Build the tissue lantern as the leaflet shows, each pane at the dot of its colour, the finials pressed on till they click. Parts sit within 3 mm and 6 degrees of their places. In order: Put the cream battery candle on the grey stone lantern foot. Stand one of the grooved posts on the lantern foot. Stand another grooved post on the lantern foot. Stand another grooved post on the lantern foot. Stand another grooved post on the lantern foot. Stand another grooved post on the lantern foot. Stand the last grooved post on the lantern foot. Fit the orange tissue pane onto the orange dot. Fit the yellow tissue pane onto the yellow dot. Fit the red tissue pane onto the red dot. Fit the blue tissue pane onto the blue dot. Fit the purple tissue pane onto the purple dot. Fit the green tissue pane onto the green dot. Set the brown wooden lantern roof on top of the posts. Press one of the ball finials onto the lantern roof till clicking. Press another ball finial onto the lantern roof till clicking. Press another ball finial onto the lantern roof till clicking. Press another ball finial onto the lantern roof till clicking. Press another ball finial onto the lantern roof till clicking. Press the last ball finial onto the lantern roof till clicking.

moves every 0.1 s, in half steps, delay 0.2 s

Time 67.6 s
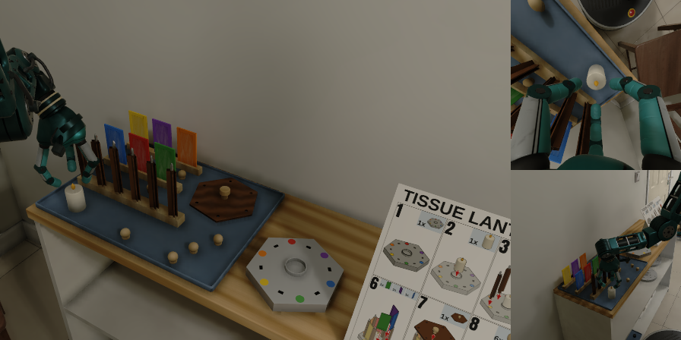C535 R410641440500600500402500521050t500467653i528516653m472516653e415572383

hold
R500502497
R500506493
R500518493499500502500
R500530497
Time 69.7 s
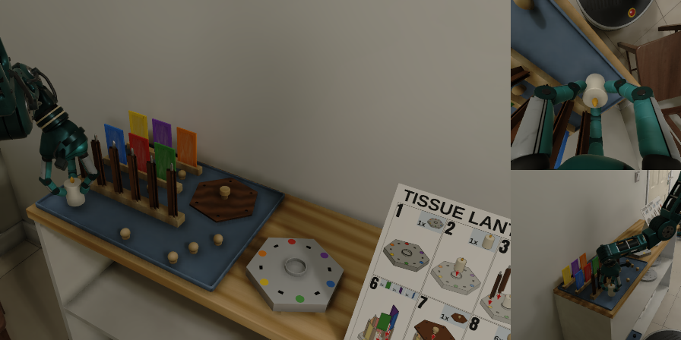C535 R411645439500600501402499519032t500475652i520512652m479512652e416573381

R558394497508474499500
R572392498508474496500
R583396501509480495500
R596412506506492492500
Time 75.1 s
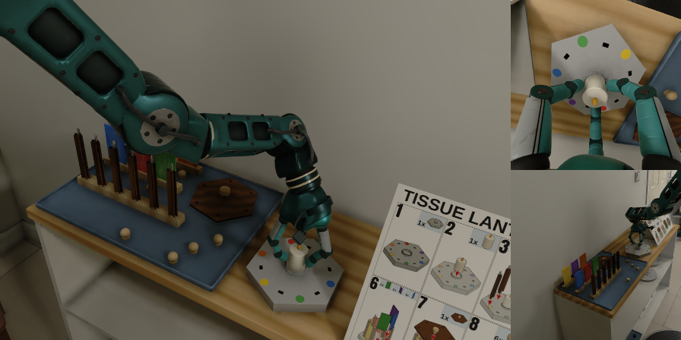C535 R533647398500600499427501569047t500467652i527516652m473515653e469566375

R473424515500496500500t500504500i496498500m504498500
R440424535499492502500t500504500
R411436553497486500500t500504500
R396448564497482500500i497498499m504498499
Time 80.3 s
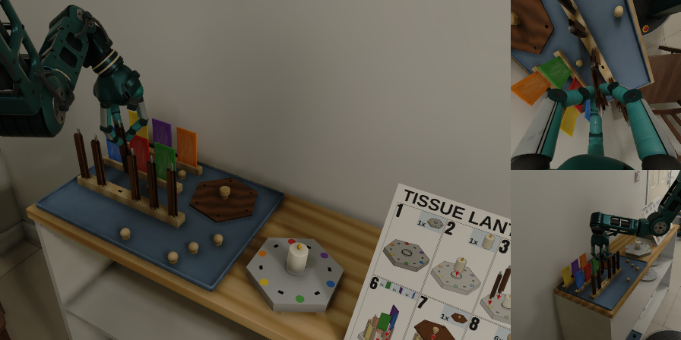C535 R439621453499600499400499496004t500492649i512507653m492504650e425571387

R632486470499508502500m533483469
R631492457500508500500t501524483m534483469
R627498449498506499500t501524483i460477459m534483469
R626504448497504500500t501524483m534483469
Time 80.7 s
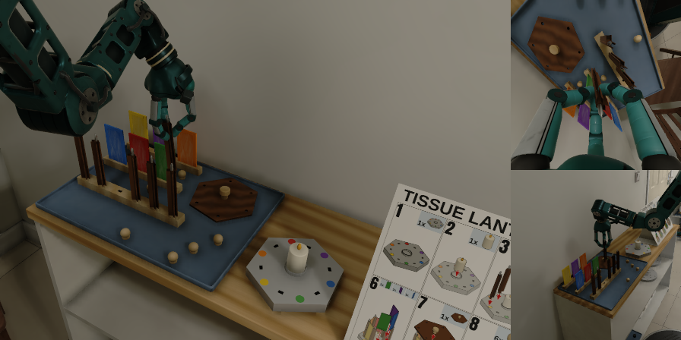C535 R470616448497600497400497502004t500492649i512507653m492504650e439571387

R626508448t501524483m534483469
R625508445t501524483m534484469
R622510443t501524483m534484469
R622514440500498500500t501524483m534484469
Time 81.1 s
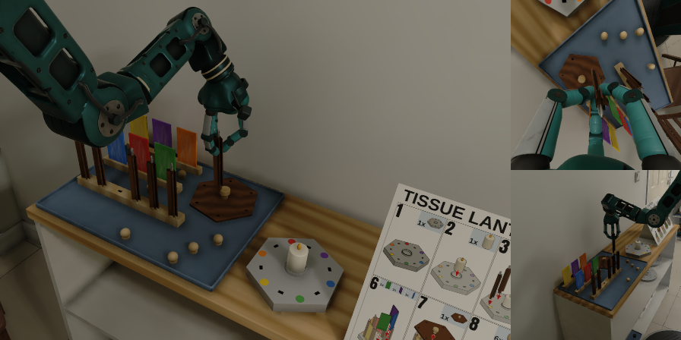C535 R494617438496600496400496504004t500492649i512507653m492504650e447571384

R620516439498496499500t501524483i460477458m534484469
R619518440498494499500t501524483m534485469
R615522442498494499500t501524484m534485470
R599528447500494497500t501524484m534485470
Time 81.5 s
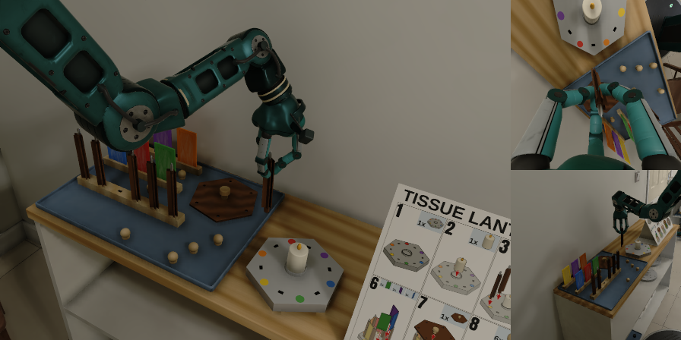C535 R524620423495600495400495501004t500492649i512507652m492504650e462567380

R578532457500494497500t501524484i459477458m534485470
R548532474500494497500t501523484m534485470
R520530490t501523484i459477457m534485470
R503520500t501523484m534486470
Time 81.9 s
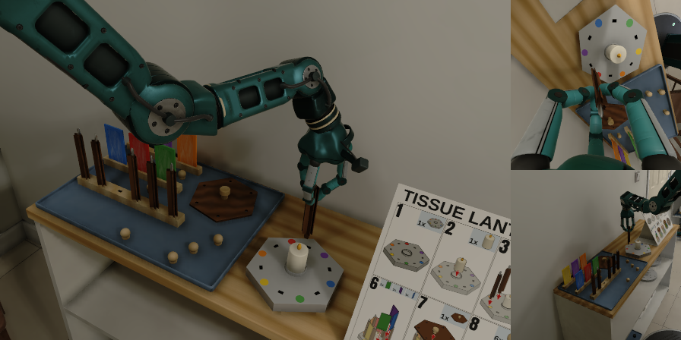C535 R540626414496600494400495498004t500492649i512507652m492504650e471563378

Rt501523484m534486470
Rt501523484m534486471
Rt501523484m534486470
Rt502523484i459476456m534486471
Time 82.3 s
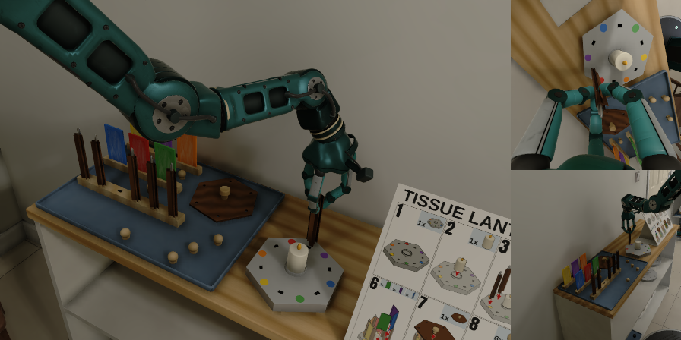C535 R542629413497600494400496497004t500492649i511507652m492504650e473562378

Rt502523484m534486471
Rt502523485m534487471
Rt502523485m534487472
Rt502522485m534487472
Rt502522485m534487472
Rt502522485i459476455m534487472
R501502498501502506500t502522485m534487472
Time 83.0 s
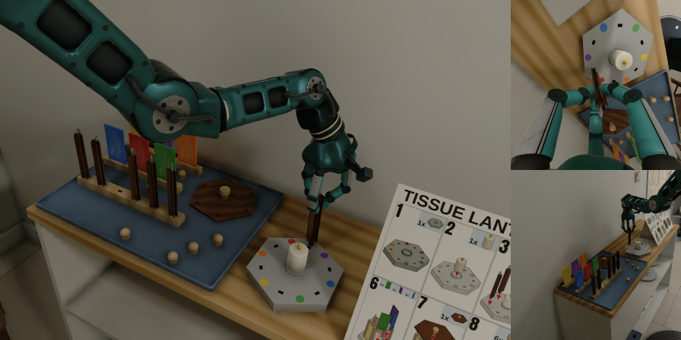C535 R542629414497600494400496497004t500492649i511507652m492504650e473562378

R503502500501504508500t502522485m534487472
R502504501501502506500t502522485m534488472
R500506500500500503500t502522485m534488472
R500508500t502522485i459476454m534488472
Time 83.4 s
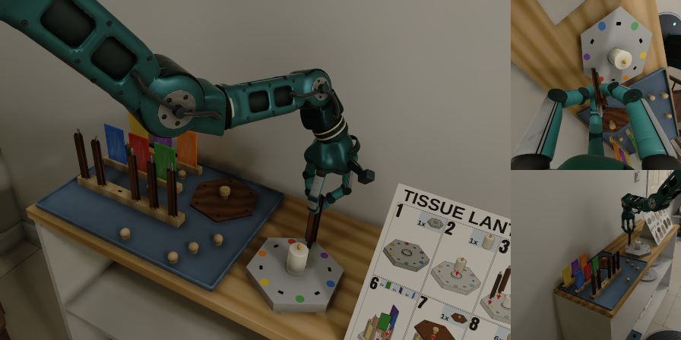C535 R542630414493600495400492498004t500492649i511507652m492504650e475560379

R500510500t502522485m534488472
R500512500t502522486m534488473
R500510500t502521486m534488473
R500512500t502521486m534489473
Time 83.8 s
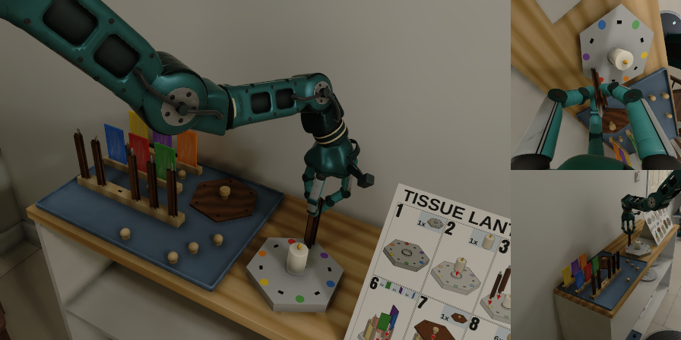C535 R542632414492600495400492498004t500492649i511507652m492504650e476560379

R500512500t502521486m534489473
R500510500t502521486m534489473
R500510500t502521486i458476453m534489473
R500508500t502521486m534489474
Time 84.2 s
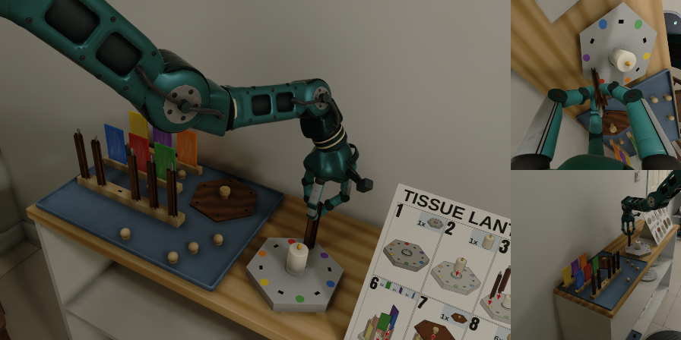C535 R542635414492600495400492498004t500491649i511507652m492504650e476559380

Rt502521486m533489474
Rt502521486m533490474
Rt502521487m533490474
Rt502520487i459477457m532489475
Rt501510495i476486483m516494491
Rt500499500i499500500m501500500
Ri501500500m499500500
R500502500t500498500i501500500m499501500
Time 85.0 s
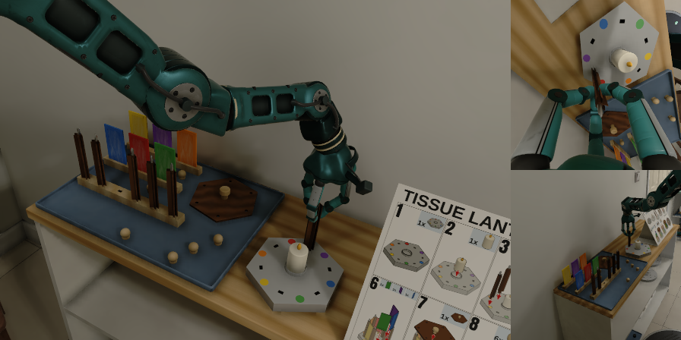C535 R542635414492600495400492498005t500491650i512507653m492505650e477559380

Ri500500499m498501499
Rt500497500i501501499m497502500
R498490499t500488501i508505499m489506501
R498472499t500484502i511506499m487507502
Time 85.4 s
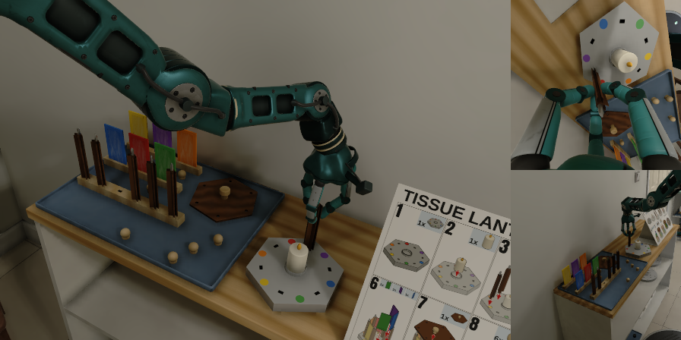C535 R542636414492600495400492498010t500488650i515508653m490506650e477559380

R500446500t500488502i508505500m490506502
R499420502500502500500t500497501i501501500m497502501
R484414508501504498500t500498501i501501501m497502501
R461426518502506497500
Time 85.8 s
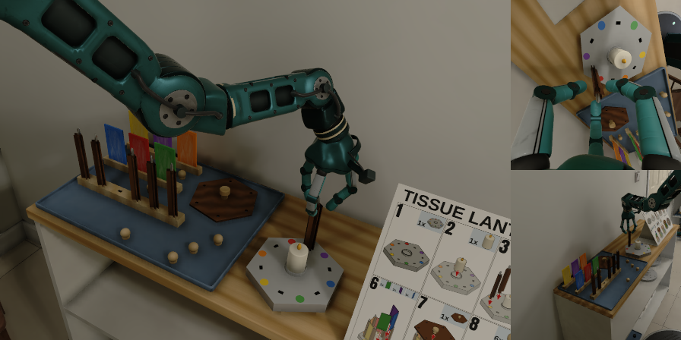C535 R542627414492600495400492498035t500474652i523513652m479512652e475560379

R430448532502508497500i501501500
R402464546500508497500
R385478551498508496500
R380490551500508497500
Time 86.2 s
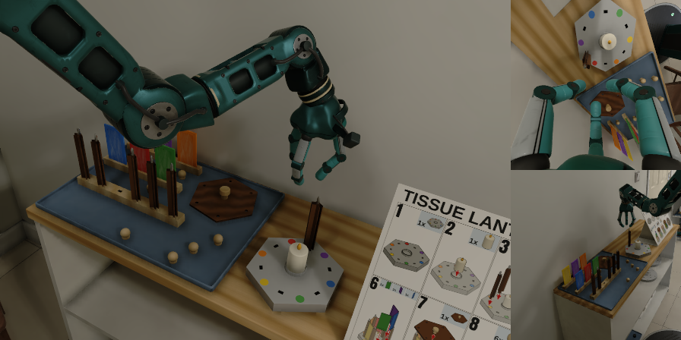C535 R531613418495600497400495503037t500473653i524514653m477513653e468565378

R378498550500506500500
R378502550500504500500
R377504549
R376506546
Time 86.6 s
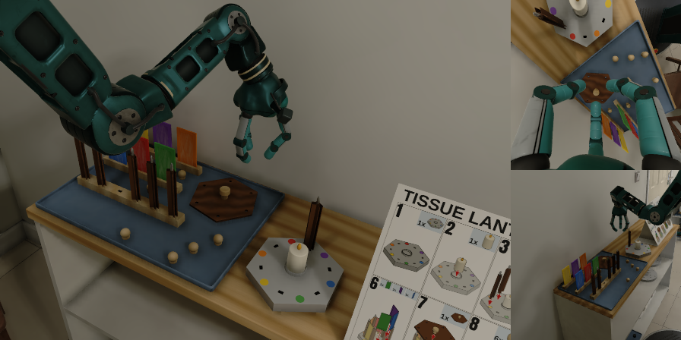C535 R502610431498600497400498508038t500473653i524514652m477514653e451571381

R377506545
R377506545500498500500
R376506543500496500500
R376506541499494502500
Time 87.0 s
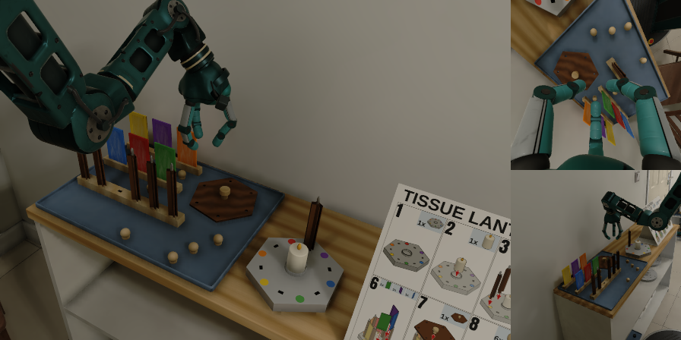C535 R476612440499600497400499508038t500473653i524514652m477514653e440573383

R377506539499494502500
R378506537502492501500
R378508535503492500500
R379508533503490500500
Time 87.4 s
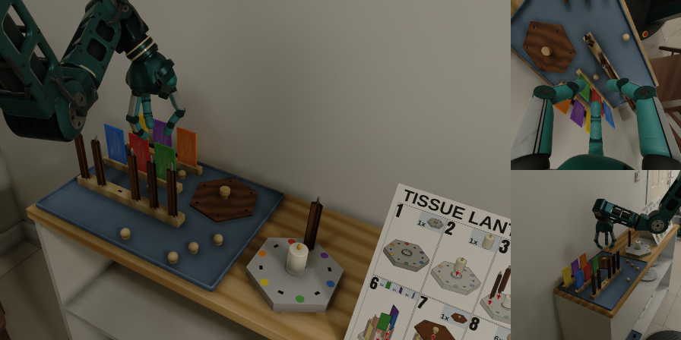C535 R449613449499600497400499503038t500473653i524514652m477514653e430571387

R392510528502490501500
R410516522503492502500
R436520514
R465522509502496501500
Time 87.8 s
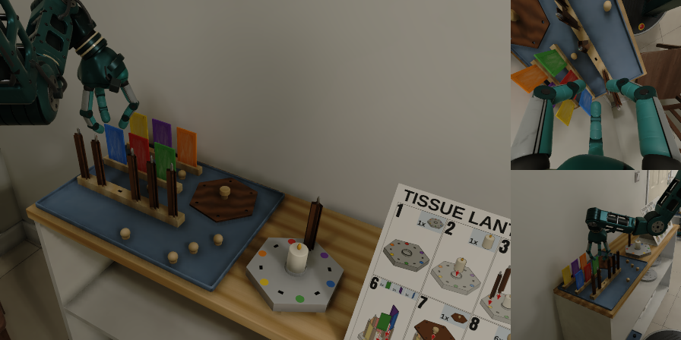C535 R425616455500600499400500496038t500473653i524514652m477514653e420569391

R486518505
hold
hold
hold
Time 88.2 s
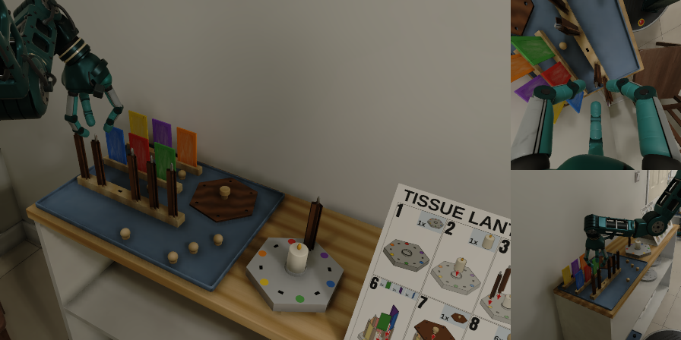C535 R420619456500600499400500495038t500473653i524514652m477514653e418568392

hold
R501524498
R501548498t500503500i498499500m503498500
R501558498t500505500i496498500m505497500
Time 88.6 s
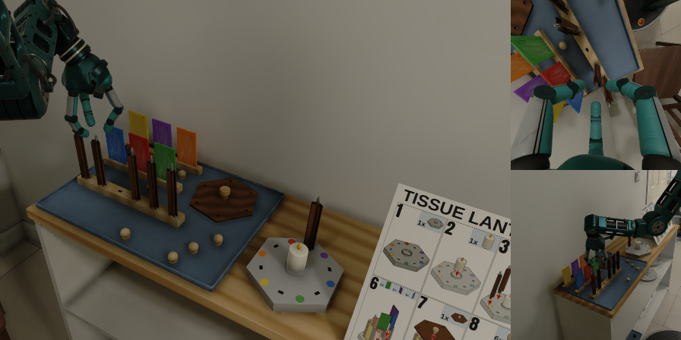C535 R420619456500600500400500495038t500473653i524514652m477514653e418568392

R500556500t500506500
R500542500t500506500i496497500m505497500
R500526500t500505500i496497500m505497500
R500512500t500505500i496497500m505497500
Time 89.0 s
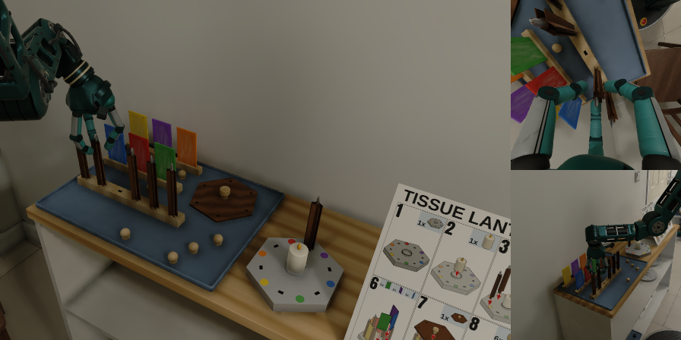C535 R420632456500600499400500495027t500479653i520512652m481511653e418568392

Rt500505500i496497500m505497500
R500500500t500505500i495497500m505497500
Rt500505500i495497500m505497500
Rt500506500i495497500m505497500
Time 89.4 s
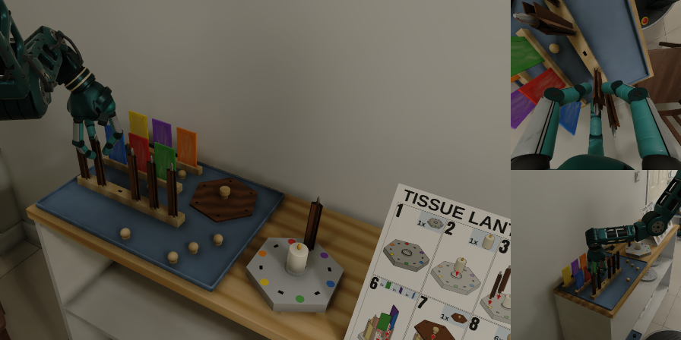C535 R420634456500600500400500495015t500485653i515509653m487508653e418568392

Rt500505500i495497500m505497500
Rt500507497i491495495m509495495
Rt500519488i475486482m525486481
R500498500t500529478i463479465m536479465
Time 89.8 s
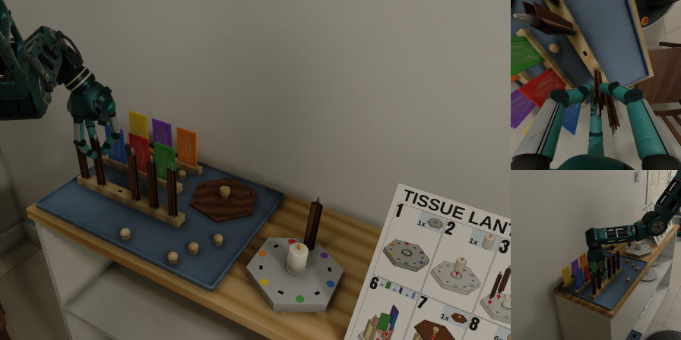C535 R420634456500600500400500495009t500489654i513507654m490506654e418568392

R500478500t500531476i460477460m538479461
R503454500t500529477m536479463
R515434497509510505500t500528478i461477462
R532426492517522511500m535480464
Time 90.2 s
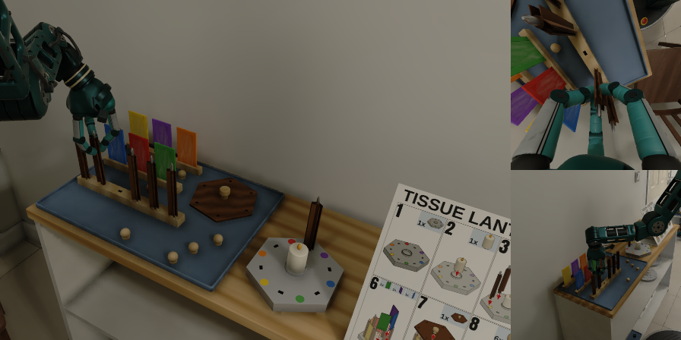C535 R421629456500600500400500495003t500492651i512507652m493504651e418568391

R556434480530540520500t500528479
R577444468542556527500
R587456456548570532500
R586468450549578535500m536481465
